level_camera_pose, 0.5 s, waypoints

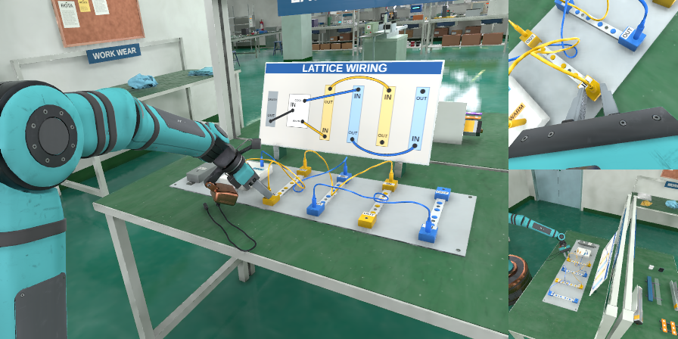R -7 462 935, 60 78 18, 29 0 -96, 26. Camera 503, -3 39 92, 100 9 0
R498615484560578518529500404026

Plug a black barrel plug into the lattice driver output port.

R493610482557581515524500403026
